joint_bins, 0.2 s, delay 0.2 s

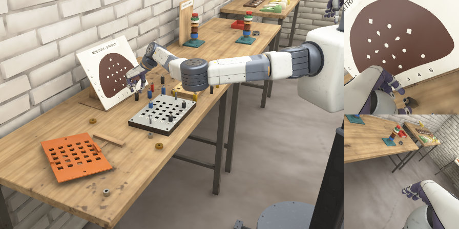R joints 118 74 -73 128 -94 113 -106, 398 -340 328, 0 0 -100, 88 -48 0, 96, tips 15 -12 123, 21 106 124, 4 106 125, -13 107 122, -28 104 102. L joints 72 69 -74 74 53 -66 60, 605 602 55, 0 0 -100, -67 -74 0, 13, tips 15 -27 125, 15 -67 126, 7 -43 74, -10 -40 66, -21 -39 60. Torso joints 655. Base. Camera -732 1107 726, 77 -40 -49, -46 -89 0

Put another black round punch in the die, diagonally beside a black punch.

128 128 128 128 128 128 128 255 128 128 128 128 128 128 128 128 128 128 128 128 128 128 128 127 128 128 127 128 129 128 35 128 128 128 128 128 128 128 128 128 128 128 128 128 128 128 128 128 128 128
